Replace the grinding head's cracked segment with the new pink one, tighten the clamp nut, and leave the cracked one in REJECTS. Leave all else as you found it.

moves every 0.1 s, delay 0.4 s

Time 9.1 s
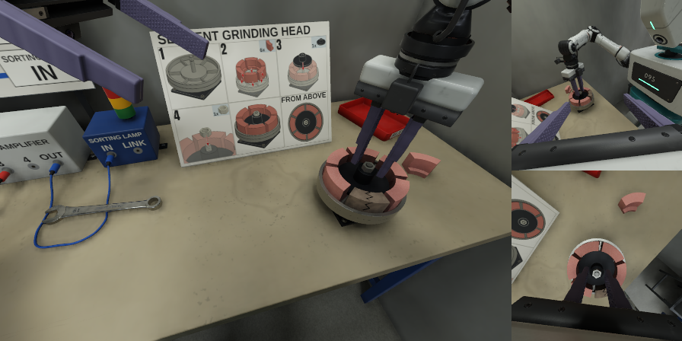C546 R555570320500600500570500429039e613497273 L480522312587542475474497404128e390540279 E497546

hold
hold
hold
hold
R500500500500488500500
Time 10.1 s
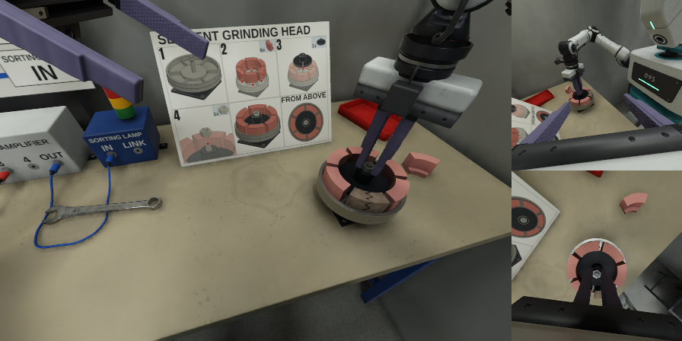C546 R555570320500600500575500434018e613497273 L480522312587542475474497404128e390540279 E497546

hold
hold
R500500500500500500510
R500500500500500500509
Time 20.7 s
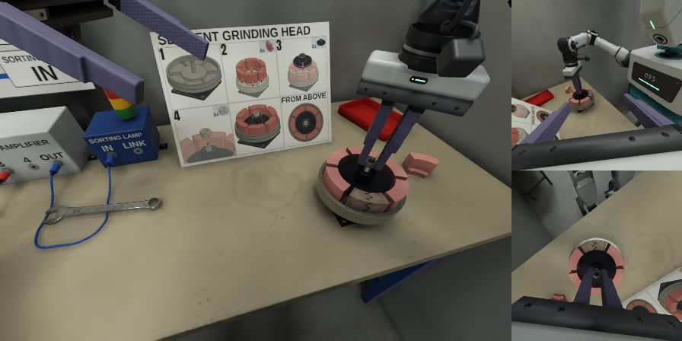C546 R555567320500600500413500549018e615503275 L480522312587542475474497404128e390540279 E497546

R500500499
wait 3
R502494500500501500500
R504488499500502500500
R509489497500506500500
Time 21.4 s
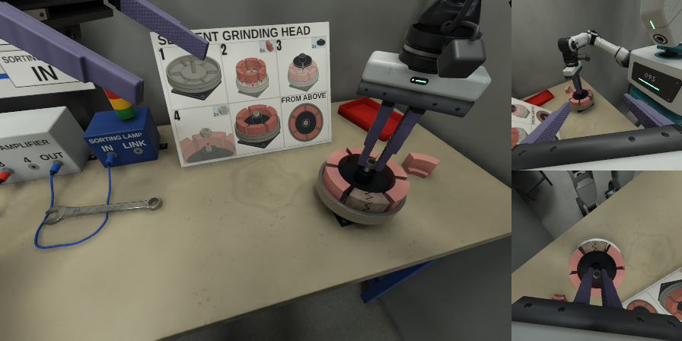C546 R555567320500600500413500549018e615503275 L480522312587542475474497404128e390540279 E497546

R515493495500510500500
R522498494500513500500
R527501493499517499500
R530503492499518499500
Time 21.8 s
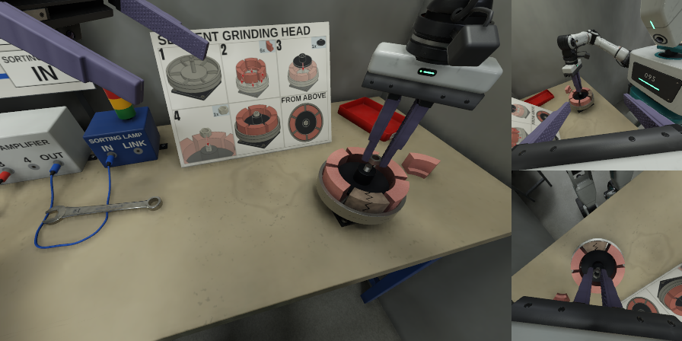C546 R556564320500600500414499552018e615502274 L480522312587542475474497404128e390540279 E497546

R529506491500518500500
R529507491500518500500
R529508492500518499500
R527511493500517499500e514519485
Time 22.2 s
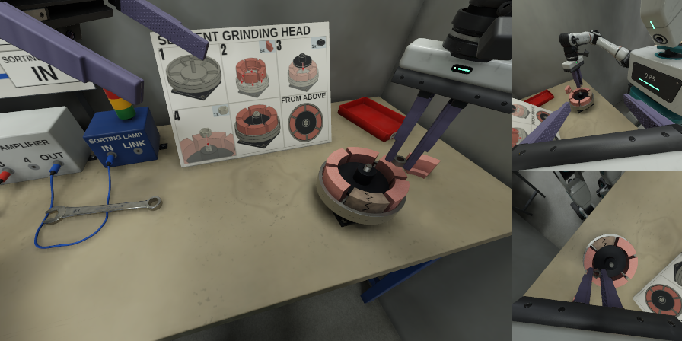C546 R566563317500600500428500570018e621504268 L480522312587542475474497404128e390540279 E497546

R524516494500515499500
R523525494499514500500
R521532494500514500500
R518538495500512500500
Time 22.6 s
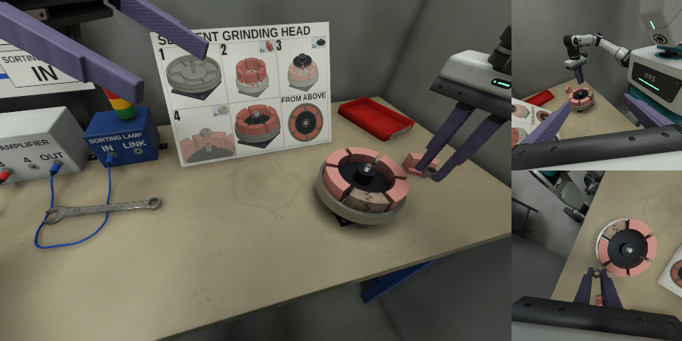C546 R579567313500600501450499587018e628510259 L480522312587542475474497404128e390540279 E497546

R514538496500509500500
R509531497500506499500
R505523498500503499500
R502515499
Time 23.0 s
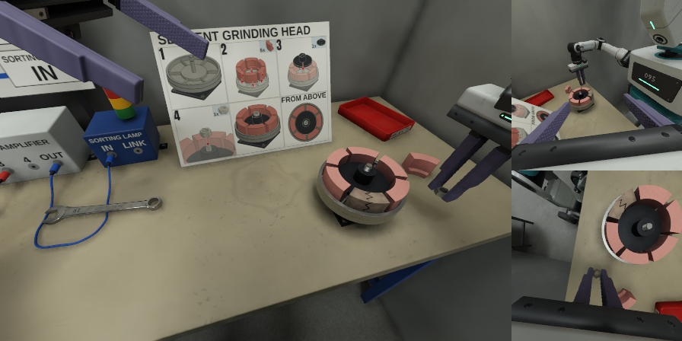C546 R589579310500600500470500596018e634519252 L480522312587542475474497404128e390540279 E497546

R501510500501500501522
R500505500
R500502500500500500500
hold
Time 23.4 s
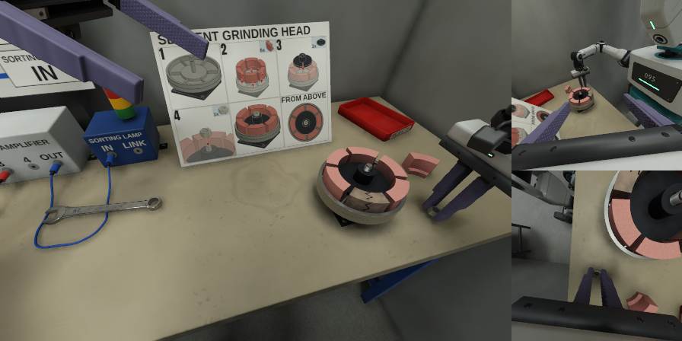C546 R593592309501600500478501598018e636525249 L480522312587542475474497404128e390540279 E497546

hold
hold
L513507501500498504460
L527514503499496508460
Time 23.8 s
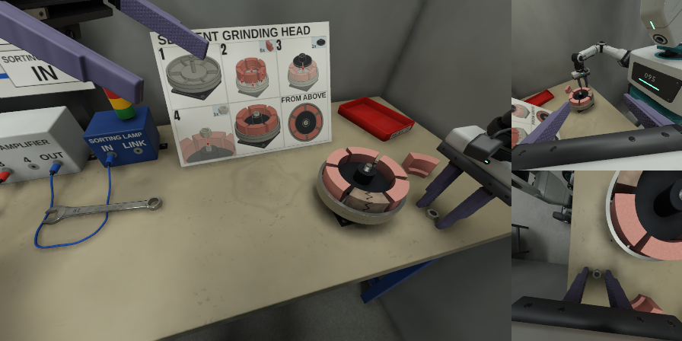C546 R593594309500600500478500598040e637526248 L480522312587542475474497404128e390540279 E497546

L538520504499495511460
L543524505500493512500
L546525505500492512500
L546524505500492513460
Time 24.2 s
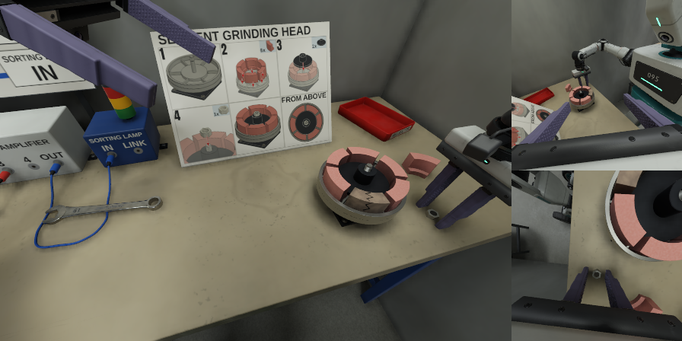C546 R593594309500600500478500598040e637526248 L484524312586546477476496403128e391539280 E497546

L546524506501491513466
L546525506501491512500
L545525505501491511500
L545524505501490511500
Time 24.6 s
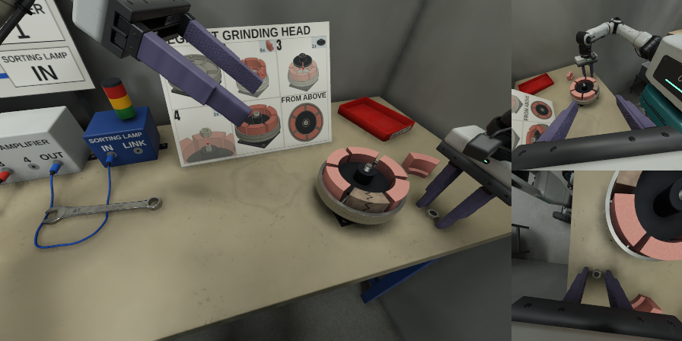C546 R593594309500600500478500598040e637526248 L501533314579559483485491401092e399535286 E497546

L545524505502490511500
L546524506502490511500
L545524506503489510500
L543523505503489509500
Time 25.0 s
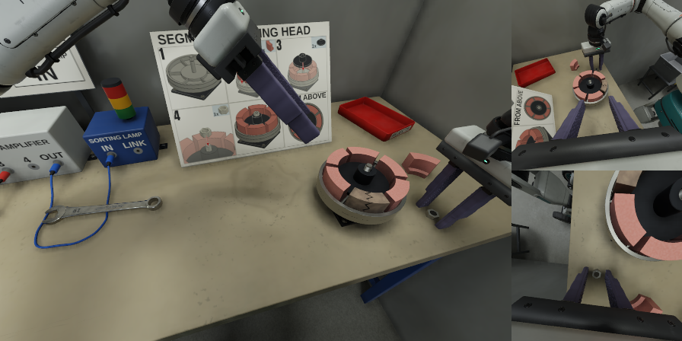C546 R593594309500600500478500598040e637526248 L523545317566575494501490400058e414528293 E497546

L536519504502491508500
L528514504502493506500
L520510503502495504500
L513507502502497502500
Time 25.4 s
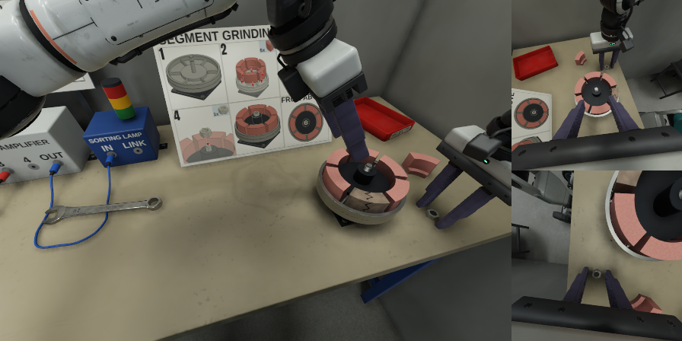C546 R593594309500600500478500598040e636526248 L543556319553585505518495402058e435520297 E497546

L507503501501498501500
L502501501
hold
hold
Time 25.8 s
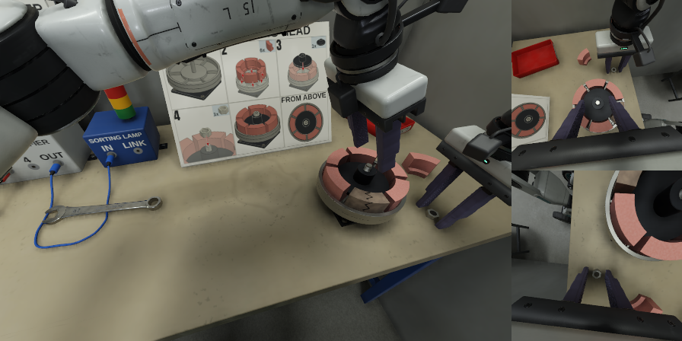C546 R593594309500600500478500598040e636526248 L555562320544589512527499404058e452517296 E497546

L500517500
L500533500
L500531500
L500521500
L500511499
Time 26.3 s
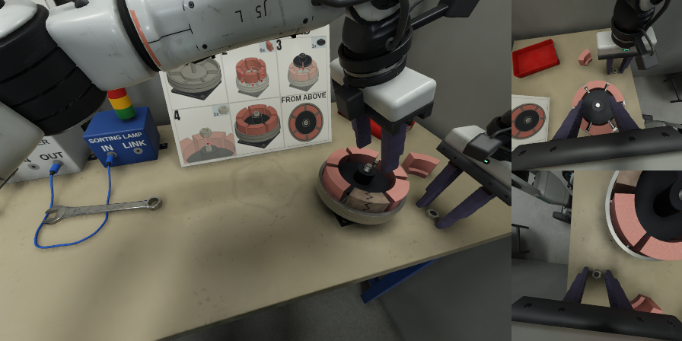C546 R593594309500600500478500598040e637526248 L556563320544589513528500404058e454517295 E497546

L500504500
hold
L500500500500500500460
L500499500500500500460
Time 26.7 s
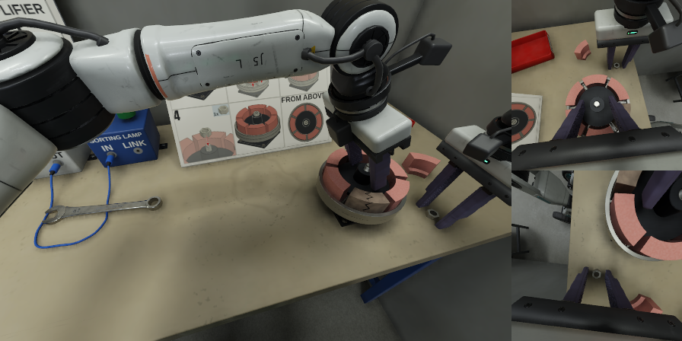C546 R593594309500600500478500598040e637526248 L556575320544589513528500404058e453523297 E497546

L500499500500500500460
hold
L500500500500500500460
L500500500500500500466
hold
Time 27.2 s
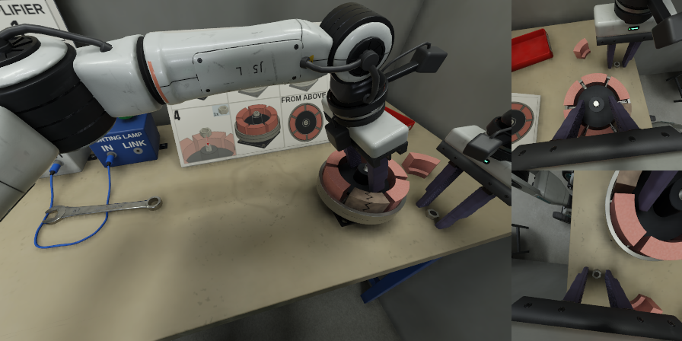C546 R593594309500600500478500598040e637526248 L556576320544589513528500404058e453523297 E497546

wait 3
L500490500
L500479500
L500463500
L500455500
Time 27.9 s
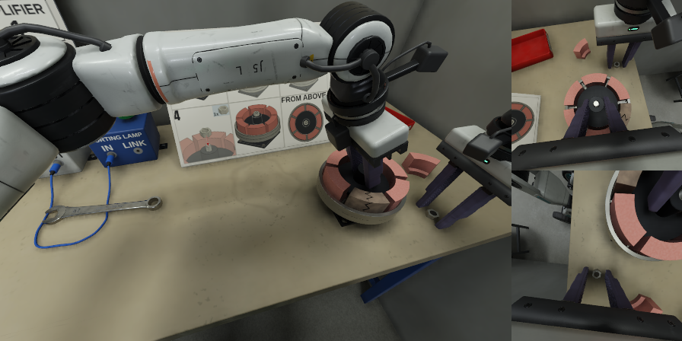C546 R593594309500600500478500598040e637526248 L556576320544589513528500404034e453523297 E497546

L500469500
L500489500
R500500500
hold
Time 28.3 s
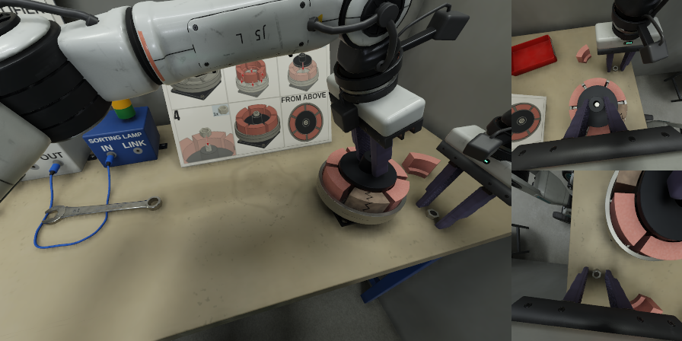C546 R593594309500600500478500598040e636526248 L556565320543589512528500404034e454519296 E497546

R500497500 L498497499
R498486500500501501500 L487496499500496499500
R495472499500502502506 L474496498500492499500
R487460498501504504500 L461496498500488500500
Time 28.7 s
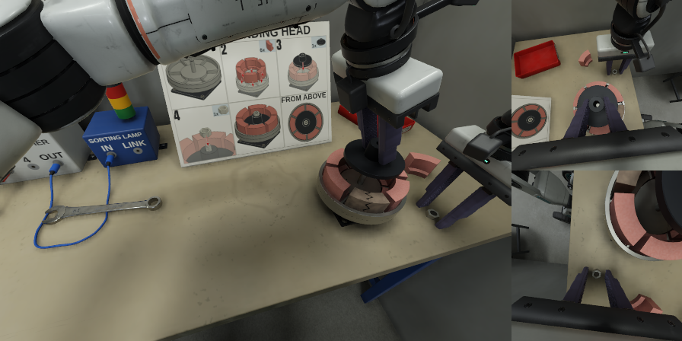C546 R593594309500600500478500598040e636526248 L556560320544589513528500404034e455516295 E497546

R481455498502506507500 L453496497500485500500e458487497
R476460498502508509500 L450496497500484500500
R472469497501509510500e499497502 L449497497500484500500
R469479497501509512500e500501500 L449497497499483501500
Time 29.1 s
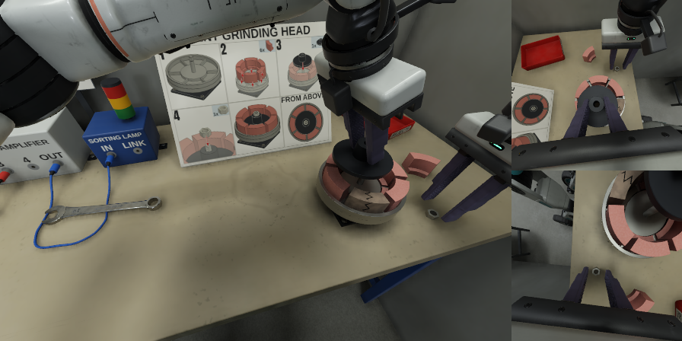C546 R591585309497600501480499598044e636525248 L548560320543589516536500407034e448515295 E497546

R468486497501510513500 L448497497499483501500
R466489497501511514500 L448497497500484501500
R463491496500511515500 L448497497500484500500
R463493496500511516500 L448497497500483500500
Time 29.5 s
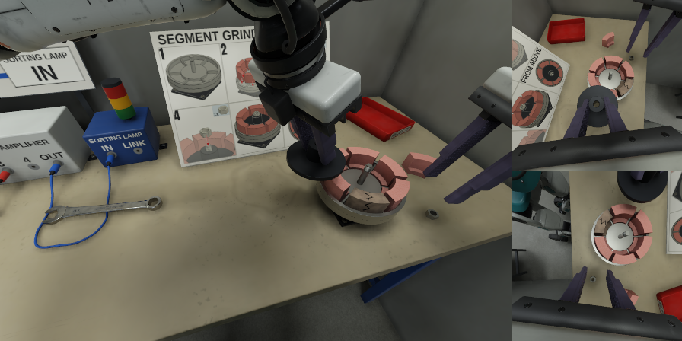C546 R580569308484599505493494600046e636522248 L526559319538588527558500419034e429510293 E497546

R464495497500511516500 L448496497500483500500
R468498497499510514500 L448496498500483501500e467497477
R473502497498508512500 L448496498500483501500e469498476
R481505497499505509500 L448497498500483500500e469501474
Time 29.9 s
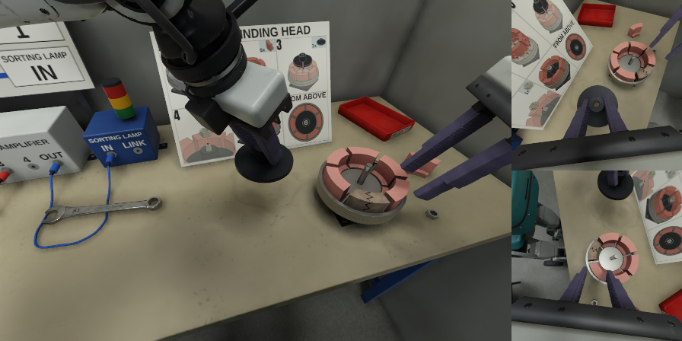C546 R564564307464593510511494599046e636522246 L503558317530589535577499436034e411508287 E497546

R490506499500502505500 L448497497500483500500e470504473
R496503500 L448497497499483501500e473505473
R499501499 L447496498499483501500e475506472
L447496497500483501500e476507471
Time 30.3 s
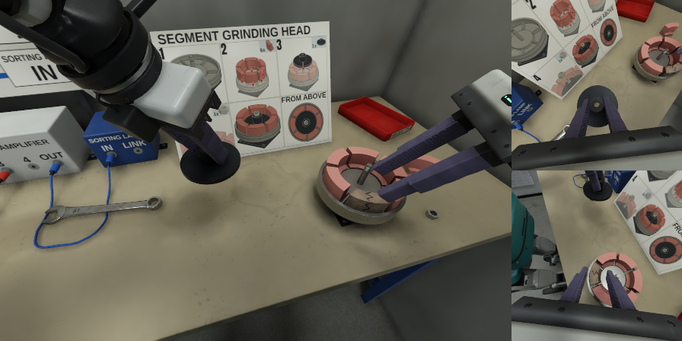C546 R551564305448584514526499597046e637525244 L480558316520589542591500458034e395508277 E497546

L451496497501484500500
L470497498500490500500
hold
L500498500500499501500
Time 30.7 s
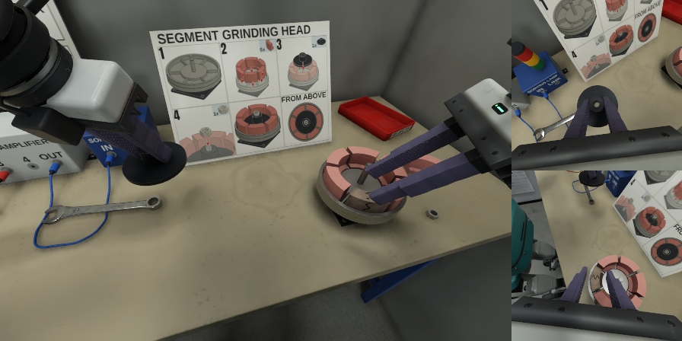C546 R549565305446583515527500596046e638527244 L457557315508589545599500483034e382511264 E497546

L501498500
hold
R500502500
R500514500
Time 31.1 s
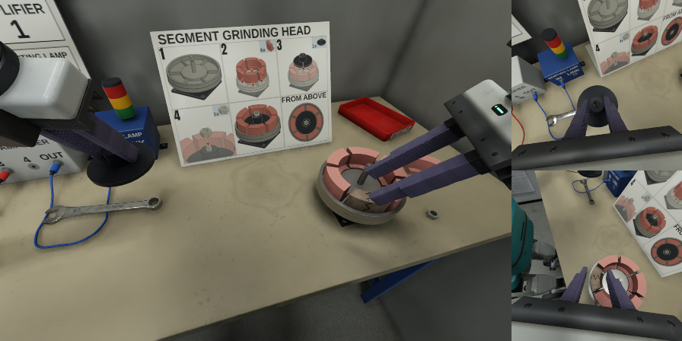C546 R549565305446583515527500596046e638527244 L446557314503589545600499495034e376514256 E497546

R500525500
R500524500
R500518500
R501510500
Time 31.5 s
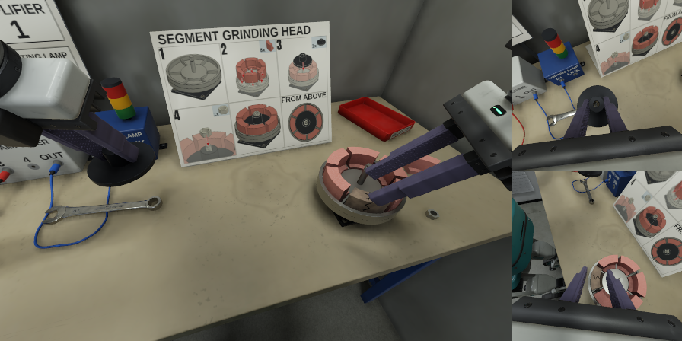C546 R549566305446583515527500596046e638527244 L446557314502589546600500495034e377514257 E497546

hold
hold
R500500500500500500460
R500500500500500500460
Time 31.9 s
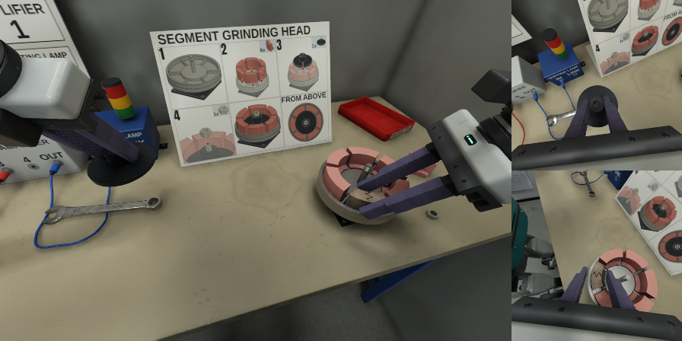C546 R549576305446583515526500596046e638530243 L446557314502589546600500495034e377514257 E497546

R500500499500500500460
hold
R500499500
R500500500500500500473
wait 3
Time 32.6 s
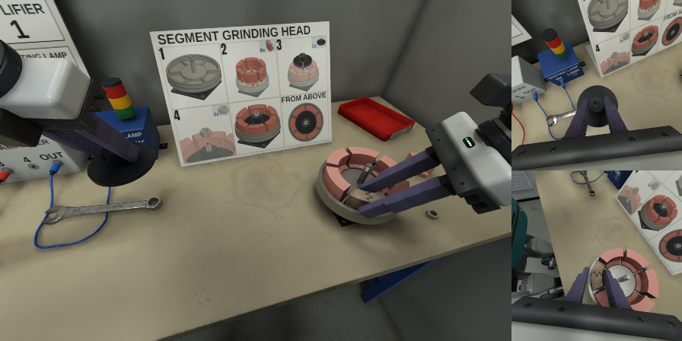C546 R549576305446583515527500596027e638530242 L446557314502589546600500495034e377514257 E497546

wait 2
R500490500
R500480500
R500469500
R500464499
R500476499
R500492500
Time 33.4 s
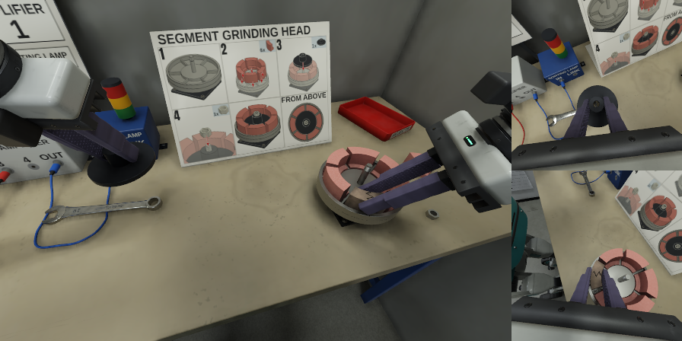C546 R549575305446583515527500596026e638530243 L446557314502589546600500495034e377514257 E497546

R500499500
hold
R500498501500501500500
R503492506500502500500
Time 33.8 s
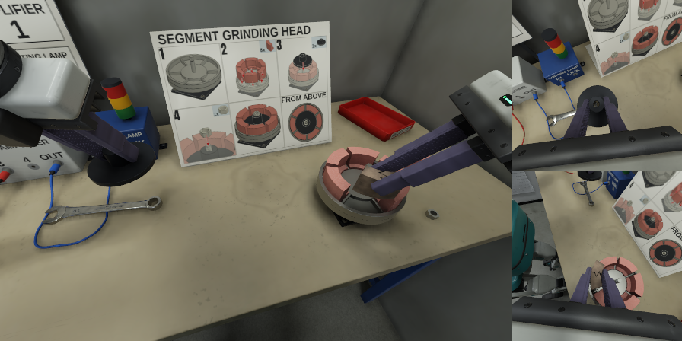C546 R549562305447583515527500596026e637525244 L446557314502589546600500495034e377514257 E497546

R507486512500504500500
R514488523500509500500e499499505
R520493535500513500500e498498507
R524499543500515500500
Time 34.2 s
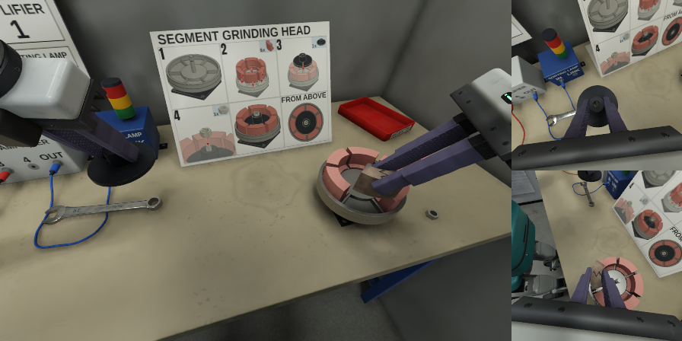C546 R549562305446583515527500596026e637525244 L446557314502589546600500495034e377514257 E497546

R526502546501517500500
R527506546501517500500
R527508547501517500500
R526511547501517500500
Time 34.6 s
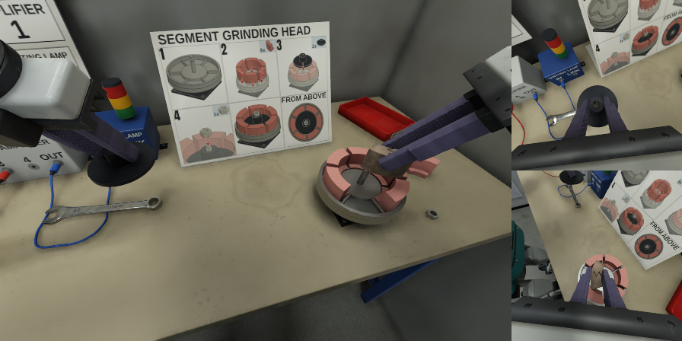C546 R554558313448583520537500593026e637523247 L446557314502589546600500495034e377514257 E497546

R526512546501517499500
R526513546501517499500
R526513546501517500500e491495519
R527513545501517500500e490496520
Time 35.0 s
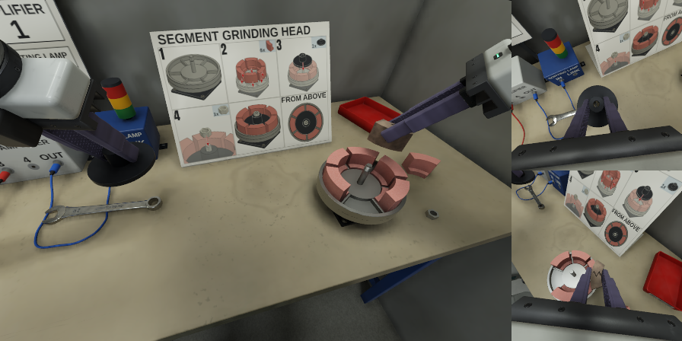C546 R566560336455583533561501580026e635520251 L446557314502589546600500495034e377514257 E497546

R526513545501517500500
R525513546501517499500e482488525
R525513545501517499500e479488527
R525512543501516500500e476488528
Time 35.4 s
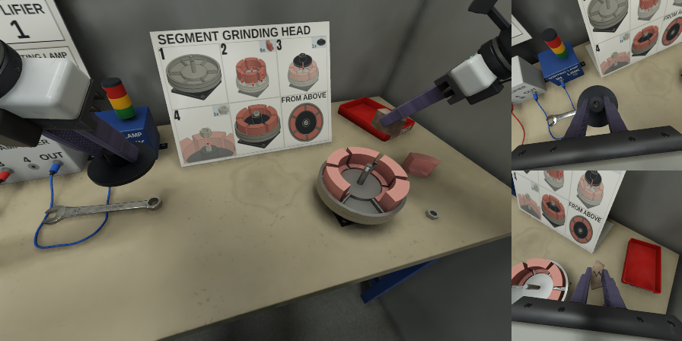C546 R578566357465583544579501562026e631516258 L446557314502589546600500495034e377514257 E497546

R523511540501515500500e476494528
R519508532501512499500
R513506523501508499500
R507502512501504500500
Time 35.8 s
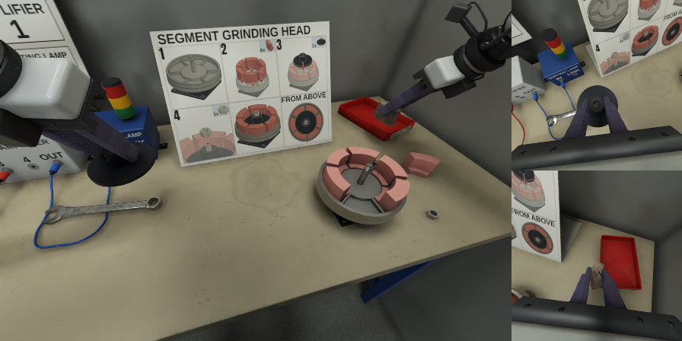C546 R589572377478583551592500540026e623512270 L446557314502589546600500495034e377513257 E497546

R502500503501502500500
hold
hold
R500510500
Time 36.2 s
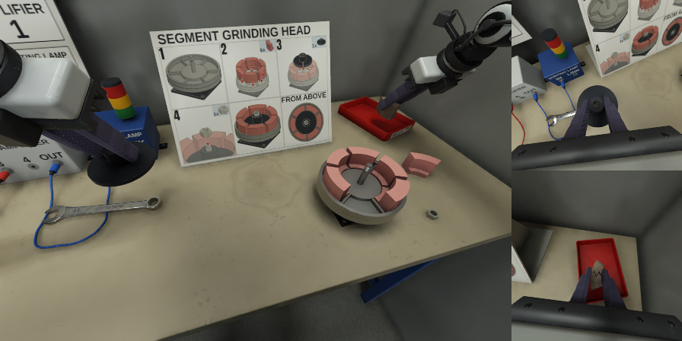C546 R597576391487583554597500523026e614511280 L446557314502589546600500495034e377513257 E497546

R500521500
R500522499
R501515499
R500510499
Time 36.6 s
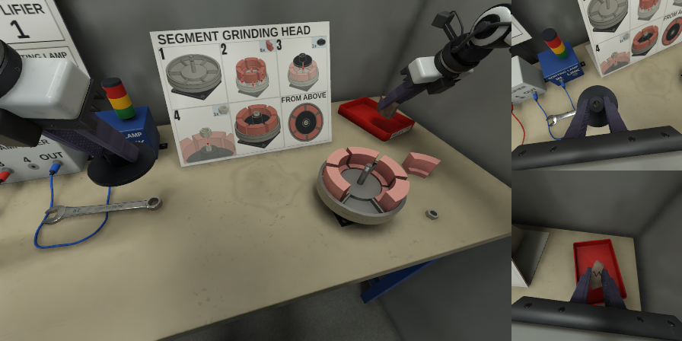C546 R598576392488583555598500521026e614511281 L446557314502589546600500495034e377514257 E497546

R500507500500500500521
R500504500
hold
hold
